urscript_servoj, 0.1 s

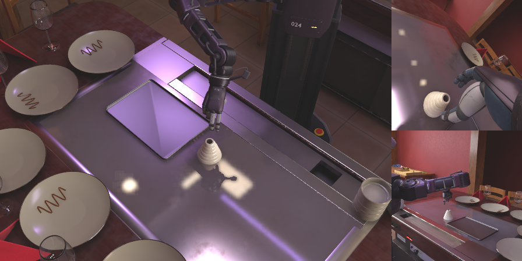R joints 107 55 -117 107 61 -55 66, 549 -216 153, 0 0 -100, 100 -2 0, 59, tips 13 3 105, 20 75 105, 5 75 105, -8 33 54, -18 34 47. Torso joints 599. Base. Camera 1486 -41 1233, -62 -16 -77, -25 97 0
servoj([1.8675, 0.9538, -2.0391, 1.8706, 1.0606, -0.9535, 1.1497])
rq_move(68)
set_thumb([0.013, 0.003, 0.105])
set_index([0.020, 0.075, 0.105])
set_middle([0.005, 0.075, 0.105])
set_ring([-0.008, 0.033, 0.054])
set_little([-0.018, 0.034, 0.047])
set_torso([0.599])
set_base([0.000, 0.000, 0.0000])

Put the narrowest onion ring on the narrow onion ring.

servoj([1.9157, 0.9829, -2.0142, 2.0303, 1.0517, -1.0634, 1.2384])
rq_move(67)
set_middle([0.005, 0.076, 0.105])
set_ring([-0.008, 0.034, 0.055])
set_little([-0.018, 0.034, 0.049])
set_base([0.000, 0.000, -0.0001])
